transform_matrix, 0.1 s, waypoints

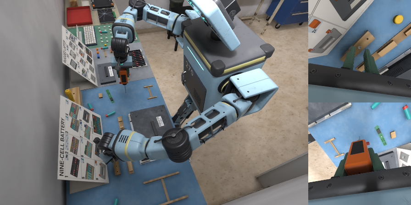R 432 -199 245, 0 -1 -100, 98 -18 0, 42. L 581 207 60, 0 -1 -100, -87 -49 0, 22. Base. Camera 514 550 988, -21 -55 -81, -95 30 5
right matrix: 0.176 0.984 0.001 0.432 0.984 -0.176 -0.009 -0.199 -0.008 0.003 -1.000 0.245; gripper: 0.042
left matrix: 0.489 -0.872 0.004 0.581 -0.872 -0.489 -0.008 0.207 0.009 0.001 -1.000 0.060; gripper: 0.022
base: 0.000 0.000 0.000

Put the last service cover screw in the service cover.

right matrix: 0.176 0.984 0.002 0.431 0.984 -0.176 -0.009 -0.199 -0.009 0.003 -1.000 0.246; gripper: 0.030
left matrix: 0.495 -0.869 0.003 0.581 -0.869 -0.495 -0.008 0.208 0.008 0.002 -1.000 0.054
base: 0.000 0.000 -0.001
